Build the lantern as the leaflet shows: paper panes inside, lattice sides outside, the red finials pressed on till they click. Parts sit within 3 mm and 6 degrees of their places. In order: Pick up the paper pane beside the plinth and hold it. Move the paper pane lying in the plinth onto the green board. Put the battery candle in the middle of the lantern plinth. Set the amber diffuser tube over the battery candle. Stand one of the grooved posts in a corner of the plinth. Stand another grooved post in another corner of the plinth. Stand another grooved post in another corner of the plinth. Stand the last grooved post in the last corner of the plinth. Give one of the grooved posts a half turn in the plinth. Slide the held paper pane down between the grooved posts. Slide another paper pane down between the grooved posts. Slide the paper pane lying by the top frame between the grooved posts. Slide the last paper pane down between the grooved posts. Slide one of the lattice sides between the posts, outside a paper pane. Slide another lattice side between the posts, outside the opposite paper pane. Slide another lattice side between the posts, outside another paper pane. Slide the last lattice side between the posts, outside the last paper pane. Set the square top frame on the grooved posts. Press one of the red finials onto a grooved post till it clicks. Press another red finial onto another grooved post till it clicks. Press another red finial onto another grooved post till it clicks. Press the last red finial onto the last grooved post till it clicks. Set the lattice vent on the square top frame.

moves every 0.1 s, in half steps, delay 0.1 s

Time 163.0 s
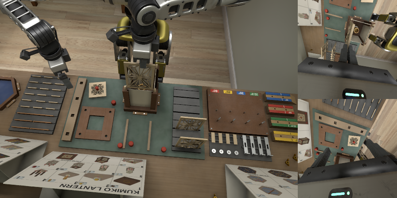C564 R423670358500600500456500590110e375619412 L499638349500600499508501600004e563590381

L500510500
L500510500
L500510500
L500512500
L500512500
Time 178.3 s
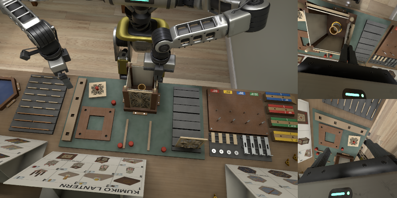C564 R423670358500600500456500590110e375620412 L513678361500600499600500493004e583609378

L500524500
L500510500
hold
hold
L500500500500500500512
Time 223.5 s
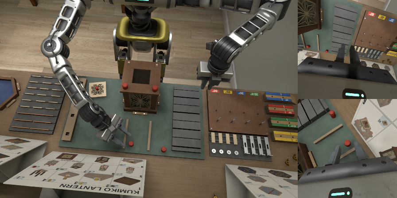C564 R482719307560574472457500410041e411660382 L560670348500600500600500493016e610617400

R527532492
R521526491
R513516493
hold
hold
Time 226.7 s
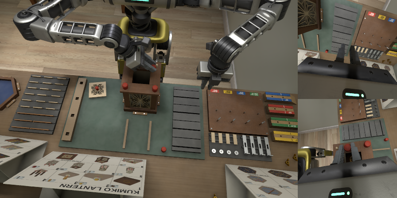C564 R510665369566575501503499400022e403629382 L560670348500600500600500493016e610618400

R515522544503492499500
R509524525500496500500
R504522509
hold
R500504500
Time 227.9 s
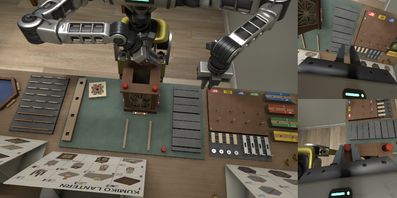C564 R514671379566575506509500400022e406631380 L560670348500600500600500493016e610618400

R498510499
R500510500
R500510500
R500512500
R500512500
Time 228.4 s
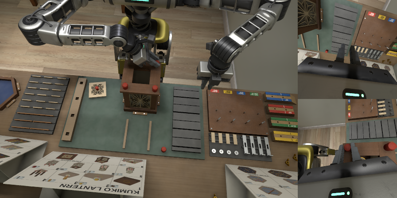C564 R514674379566575506509500400022e405633380 L560670348500600500600500493016e610618400

R500510500
R499512502
R500516500
R498520499e505500498
R498524499
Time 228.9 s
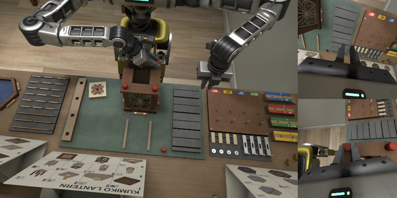C564 R514675379567574505509499400022e405634380 L560670348500600500600500493016e610618400

R497526501
R497528501
R497524501
R497522501
hold
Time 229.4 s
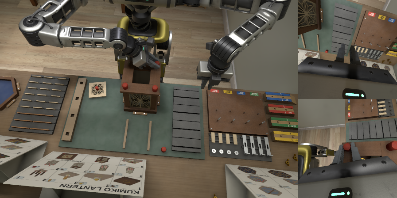C564 R514677379568573505509499400022e405634380 L560670348500600500600500493016e610617400

hold
R500500500501500503500
hold
hold
hold
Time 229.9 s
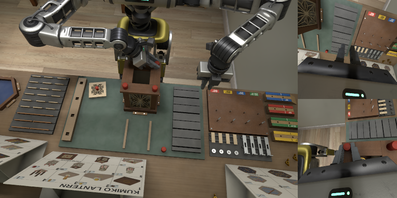C564 R514677379567574506509499400022e405634380 L560671348500600500600500493016e610617400

hold
hold
R498500499502500501516
hold
hold
hold
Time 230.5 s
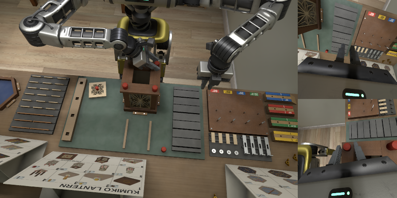C564 R514677379567574506509500400038e405634380 L560670348500600500600500493016e610617400

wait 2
R480478499 L490500488503474504524
R459456496499500502500 L479500475503446506500
R439452491499500511500 L470510466504434509500
R429460485499500520500 L467524460504430509500
R417470481498500526500 L467534455504428509500e474500468
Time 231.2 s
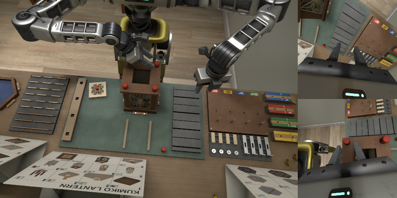C564 R506670378564577505509499400038e399630384 L556671343496600501597504525040e608616396

R406480477498500529500 L466540453504428509500e470500466
R398486475499500527500 L463544454503430511500
R398490475498500526500 L463546451503430511500
R398494475498500526500 L464550449504428509500
R396496474498500526500e466486539 L464552449504428509500
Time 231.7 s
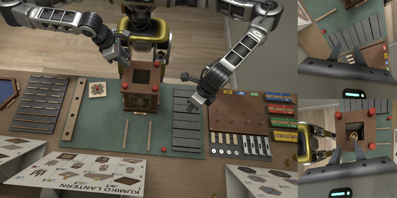C564 R480665372544590503509499400038e388623393 L547682331486599500559508580040e599618386

R396498474498500526500e469486538 L462554448502428508500
R398500475500500525500 L462556448502428508500
R396502474500500525500 L463560446503428511500
R396504474498500526500 L463562446503428511500
R398508475498500526500 L463564446502430508500e445528467
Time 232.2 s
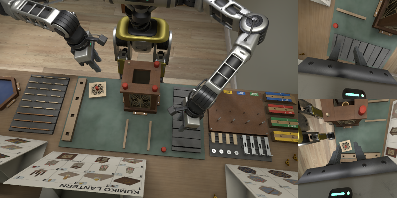C564 R453664365523597502509500400038e380622403 L536697317481598493495506600040e589625376

R399510476499500524500 L463564446502432508500e440528468
R410512477498500521500 L466562453502438508500
R425516483497500519500 L471558460501450507500
R447522488498500512500 L479550471500470504500
R464524492501500507500e491504513 L486538479499486502500
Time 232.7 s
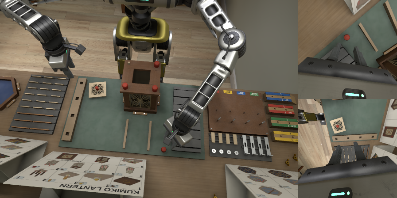C564 R428667359503600500510500400038e375623410 L527714303480597484440501580040e574634369

R480516494 L492522489500496500500
hold
L500500500
R502500501
hold
hold
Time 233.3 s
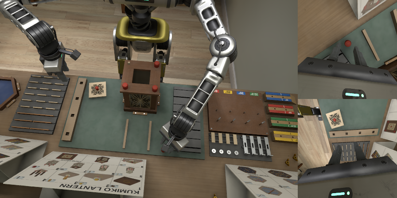C564 R423670358500600500510500400038e374624411 L525720301481597483435500576040e569638367

L496518498
L493534496
L491542495
L492534494500498500500
L495522497
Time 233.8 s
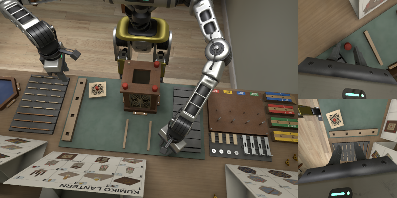C564 R423670358500600500510500400038e374624411 L523727300481597483435500576040e566642367

hold
hold
L500498500500500500460
hold
hold
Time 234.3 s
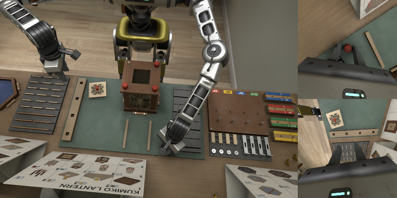C564 R423670358500600500510500400038e374624411 L523728300481597483435500576023e564645367

hold
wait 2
L499468502
L498436504
L496412507
L492406516
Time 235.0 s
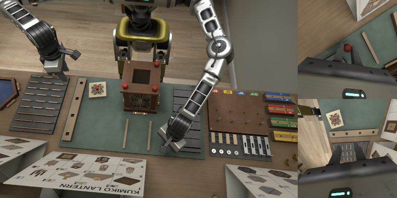C564 R423670358500600500510500400038e374624411 L523719300481597483434500576022e567640367

L489402526
L483404536
L477410547
L473418556e521436520
L471426564e516436522
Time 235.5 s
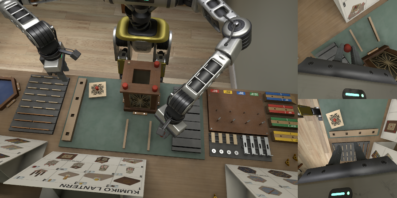C564 R423670358500600500510500400038e374624411 L518693309481597482434501575022e574622370

L467432571
L462440575
L461446579
L458454584
L457460586501502498500
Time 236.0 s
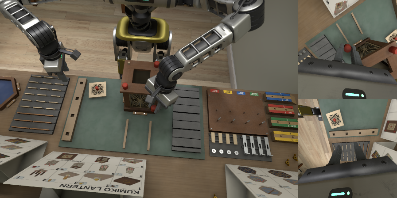C564 R423670358500600500509500400038e374624411 L508676329481597482434500575022e578607376

L456466588
L455470589e482456517
L457478590
L456484592
L455488594
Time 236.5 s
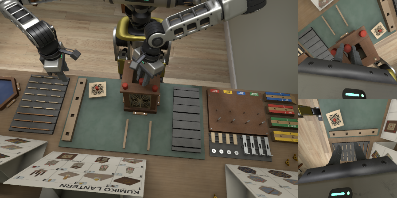C564 R423670358500600500510500400038e374624411 L496668354481597483435501576022e574595381

L454492591
L458500584
L465508574e451472511
L472516558
L480522542
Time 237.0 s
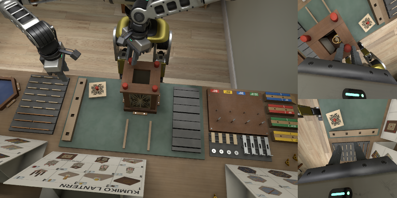C564 R423670358500600500510500400038e374624411 L485668376482597483435501576022e563587384

L488524523
L495520509
L499514502
hold
hold
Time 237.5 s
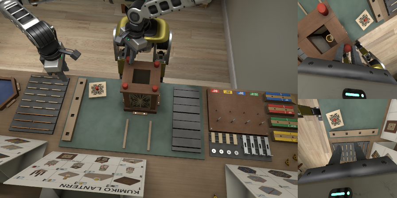C564 R423670358500600500510500400038e374624411 L483673381481597483435501576022e557586383

L500498500
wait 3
L498504499
L497508501
L497510501
L499510502
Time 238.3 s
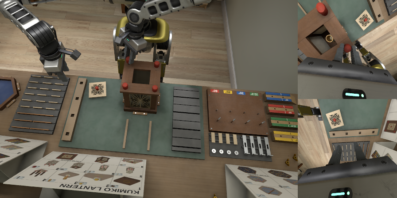C564 R423670358500600500509500400038e374624411 L483674381481597483435501576022e556586383

L499512502
L500512500
L500510500
L500510500
L500512500
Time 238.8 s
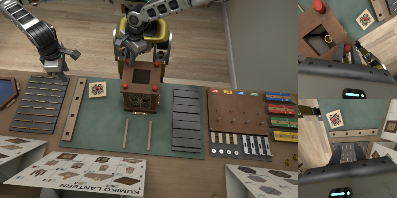C564 R423670358500600500510500400038e374624411 L483677381481597483435501576022e555587382

L500512500
L502514501
L503518499
L503524499
L500500500500500500500
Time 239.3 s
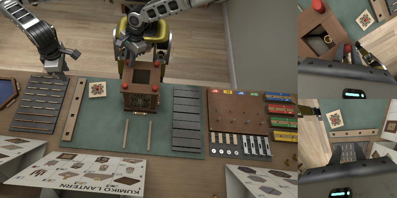C564 R423670358500600500510500400038e374624411 L483678381480596482435501576023e554587382

L500496500501500498500
hold
hold
hold
hold
L500498500500500500516
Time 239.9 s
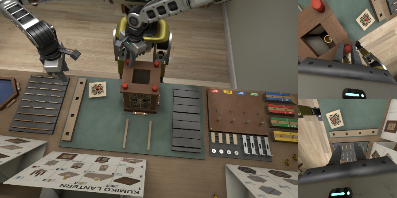C564 R423670358500600500509500400038e374624411 L483678381481597483435501576022e554587382

L502498501
hold
hold
R515522515500498500497 L507470504501500498500
R529546527 L518440505
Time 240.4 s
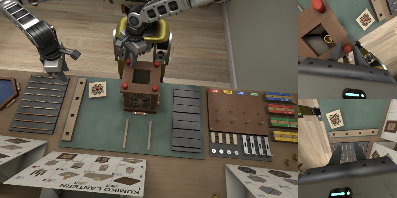C564 R423670358500600500510500400038e374624411 L483678381481597483435501576038e554587382

R535566532500498500500 L545440492502500496500
R537578533500498500500 L571456472506500494500
R535586532500498500500 L590472459508500493500
R533588531 L596482456507500490500
R532590530500498500500e507526486 L600490456507500490500e584526524
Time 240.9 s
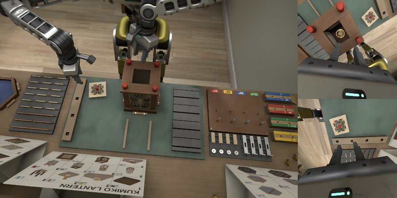C564 R431688366500600500512500401035e374630410 L497665376484598486435500576038e574588386

R531588528 L601494454506500492500
R528580524 L601496454506500492500
R523570521500498500500 L599498453506500492500
R513556514 L599502453505500491500
R509544509 L600504451505500491500e546528529
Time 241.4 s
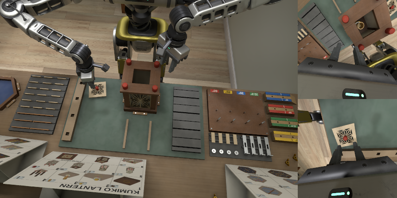C564 R439711374499600500513501401035e377638405 L524663364491599493435500576038e596597394

R504524505 L602508452507498490500
R501508503 L599510453506498492500
L590516457505500491500
L578520464504500493500
L558524472503500495500
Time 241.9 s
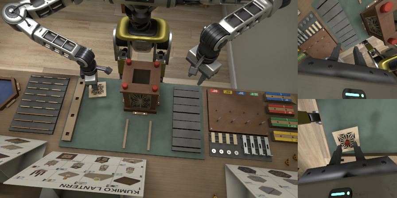C564 R440717375499600500513500401035e378641404 L551665352498600499435499576038e606606400

L539526482e510526498
L519518490e507520499
hold
hold
hold
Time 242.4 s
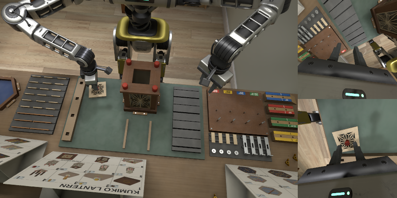C564 R440717375499600500513500401035e378641404 L560670348500600500435500576038e609611401

R497518501
R496538500499502497500
R497542501
R497536501500500500500 L500500500
R500522500e506506494
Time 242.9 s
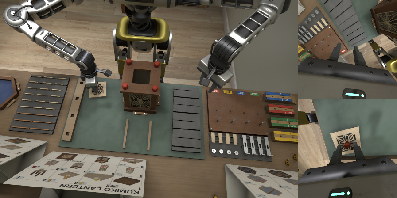C564 R440723375501600500512500401035e378644404 L560670348500600500435500576038e609611401

Re503496495
R500500500
R499500502500500500465
hold
R500500500
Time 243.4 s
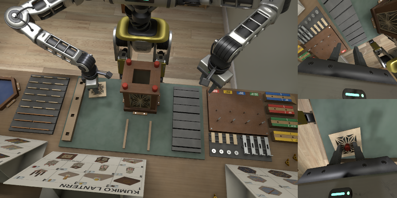C564 R440726375500600500513500401021e379644404 L560670348500600500435500576038e609611401

hold
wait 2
R500468500
R503436499
R507412499
R511404497500502500500
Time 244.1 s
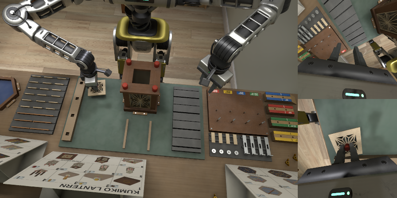C564 R440719375500600500513500401016e378641404 L560670348500600500435500576038e609611401

R518400496500504500500
R525400495502504501500e511454483 Le500498500
R535404494502504501500e521452473
R543408491500506500500e528454468
R552412491500506500500
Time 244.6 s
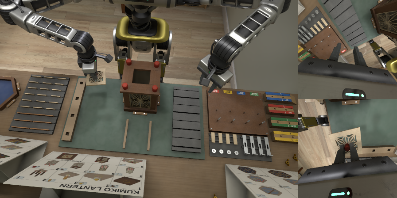C564 R446692374500600500510500400016e380630402 L560670348500600500435500576038e609611401

R560418489500506500500
R568426486500508500500
R575432486501508498500
R583442485501508498500
R590452484500510500500
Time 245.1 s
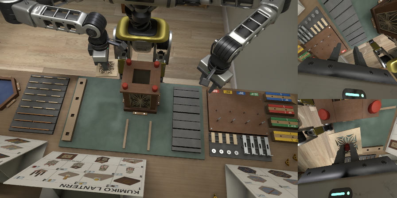C564 R463670371500600500503500400016e393619390 L560670348500600500435500576038e609611401

R595466483500510500500e590466459
R597480483500510500500e591474465
R590500484500508500500e586486471
R578516485498508499500e574500476
R554530488
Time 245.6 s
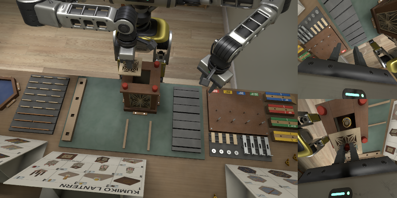C564 R488663366499600501494501400016e417611379 L560670348500600500435500576038e609611401

R531538494
R513536498
R503526499
R502514501
hold
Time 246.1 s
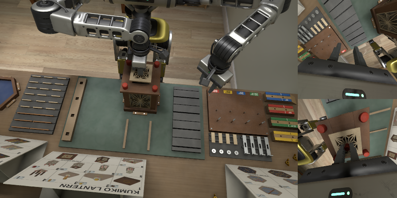C564 R496671365500600500492500400016e425615376 L560670348500600500435500576038e609611401

hold
hold
R497504501
R497508501
R499510502
R500508500
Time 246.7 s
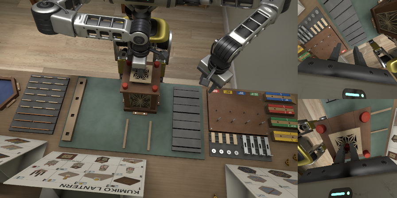C564 R496672365500600500492500400016e425616376 L560670348500600500435500576038e609611401

hold
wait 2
R502500501
R502502501500498500500
R502504501
R500504500
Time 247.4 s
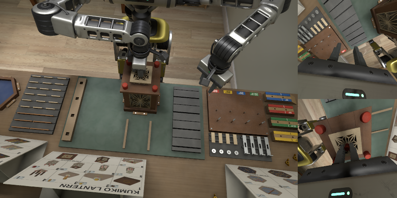C564 R496673365500600500492500400016e425616376 L560670348500600500435500576038e609611401

hold
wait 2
R500502500
R500506500
R500510500
R500510500
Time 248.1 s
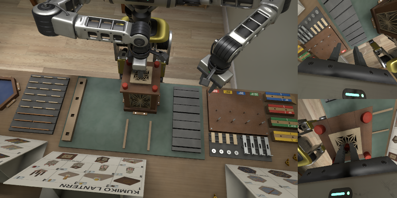C564 R496675365500600500493500400016e425617376 L560670348500600500435500576038e609611401

R500510500
R499510502
R499508502
R500504500
hold
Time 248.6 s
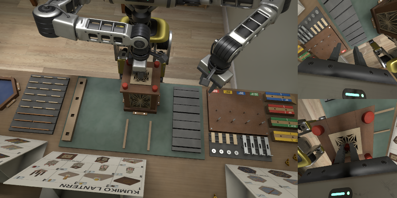C564 R496677365500600500493500400016e425618375 L560670348500600500435500576038e609611401

hold
R500500500
hold
hold
hold
R500500500500500500516
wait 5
R500470500
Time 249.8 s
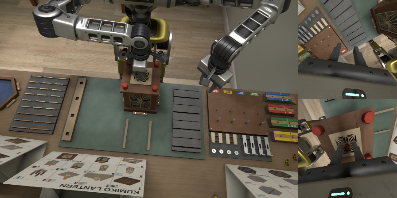C564 R496677365500600500493500400032e425618375 L560670348500600500435500576038e609611401

R496440500
R476428503
R452434506500500500538
R424446507
R407458509
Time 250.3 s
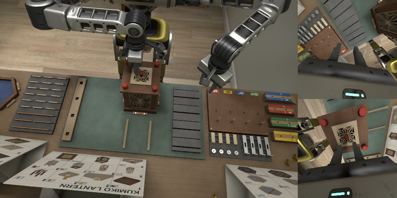C564 R491663366500600500493500400034e420612378 L560670348500600500435500576038e609611401

R397472511
R396482513502500501500
R403494512
R416504510e432512548
R438518506
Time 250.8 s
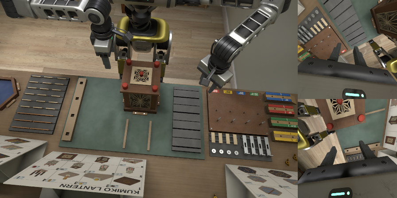C564 R465656369501600500493500400070e396613390 L560670348500600500435500576038e609611401

R460526504
R481520501
R493508501
hold
hold
